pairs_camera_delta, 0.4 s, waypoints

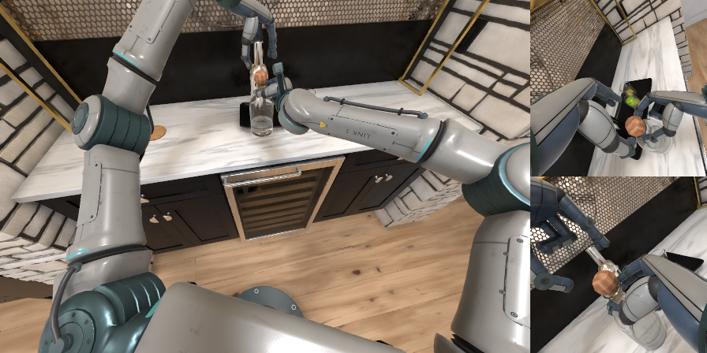R -10 -266 538, -76 -26 60, 61 -63 49, 26, tips 14 27 122, 24 67 122, 7 69 123, -8 29 64, -17 31 57. L -11 -319 474, 4 59 81, -71 59 -39, 70, tips 15 -5 122, 24 -90 123, 6 -90 123, -9 -31 79, -18 -32 70. Camera 478, 0 -61 -79

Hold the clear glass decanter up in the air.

R: position x=+0 y=+0 z=-2 rotation rx=+0.2 ry=+0.0 rz=+0.0 grip=-15 thumb thumb_x=+4 thumb_y=+23 thumb_z=-8 index index_x=-1 index_y=-10 index_z=-2 middle middle_x=-1 middle_y=-13 middle_z=-5 ring ring_x=+0 ring_y=+0 ring_z=-1 little little_x=+0 little_y=+0 little_z=+1 | L: position x=+0 y=+1 z=-1 grip=+1 thumb thumb_x=+0 thumb_y=+1 thumb_z=+0 index index_x=+0 index_y=-1 index_z=+0 middle middle_x=+0 middle_y=+0 middle_z=+0 ring ring_x=+0 ring_y=+0 ring_z=-1 little little_x=+1 little_y=+0 little_z=+0
